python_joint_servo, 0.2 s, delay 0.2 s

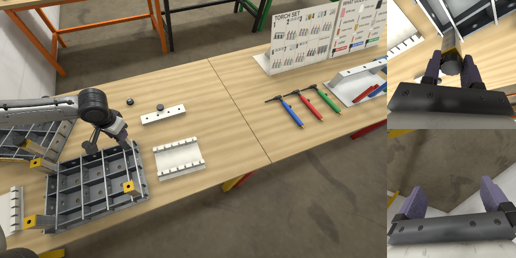R joints -32 128 14 102 119 -63 20, 480 -450 310, 0 0 -100, 0 -100 0, 94. L joints 96 79 -115 124 80 -74 -132, 378 395 162, 0 0 -100, -3 100 0, 36. Torso joints 376. Base. Head 23 60. Camera 221 26 709, 46 19 -87, 39 -92 0
right.servo_j([-0.566, 2.228, 0.250, 1.772, 2.078, -1.103, 0.349])
right.gripper.move(0.094)
left.servo_j([1.672, 1.380, -2.000, 2.163, 1.394, -1.287, -2.311])
left.gripper.move(0.036)
torso.move(0.376)
base.move(0.000, 0.000, 0.000)
head.move(0.401, 1.051)

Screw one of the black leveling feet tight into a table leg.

right.servo_j([-0.570, 2.228, 0.249, 1.773, 2.076, -1.099, 0.350])
left.servo_j([1.672, 1.378, -2.006, 2.161, 1.392, -1.281, -2.910])
left.gripper.move(0.051)
torso.move(0.378)
